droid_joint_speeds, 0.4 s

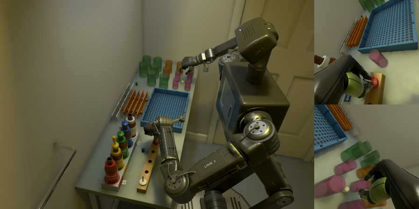R joints 75 132 -116 109 -139 -3 -158, 182 -642 92, 20 -33 -92, 97 -7 23, 13, tips 15 27 125, 15 67 125, 6 43 74, -10 40 66, -22 39 60. L joints 60 19 -83 107 48 -60 22, 376 -91 63, 0 0 -100, -40 91 0, 0, tips 15 -34 124, 17 -51 126, 6 -44 66, -9 -40 58, -21 -40 53. Torso joints 436. Base. Camera 410 800 1021, -3 -77 -64, -100 2 2

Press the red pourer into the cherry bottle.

[0.00, 0.00, 0.00, 0.00, 0.00, 0.00, 0.00, 0.87, 0.000, 0.000, 0.000, 0.000, 0.000, 0.000, 0.000, 0.000, 0.000, 0.000, 0.000, 0.000, 0.000, 0.000, 0.000, 0.06, 0.00, 0.04, 0.05, 0.06, -0.07, 0.02, 1.00, 0.000, 0.000, 0.000, 0.000, 0.000, 0.000, 0.000, -0.003, -0.010, -0.001, -0.006, -0.005, -0.001, -0.003, -0.004, 0.000, 0.000, 0.000, 0.000]
